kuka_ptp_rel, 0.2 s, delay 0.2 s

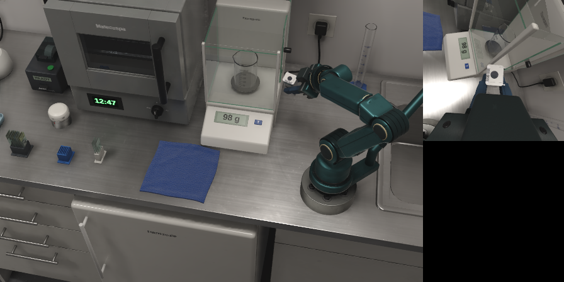R joints -2 -39 145 -2 28 -32, 234 -39 202, 71 0 -70, 40 -82 40, 24. Camera -591 707 1299, 55 -32 -77, -54 -84 -3

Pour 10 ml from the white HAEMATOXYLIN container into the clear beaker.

PTP_REL {A1 1.32, A2 2.57, A3 -0.21, A4 0.21, A5 -5.38, A6 1.33}
GRIP(18.8)
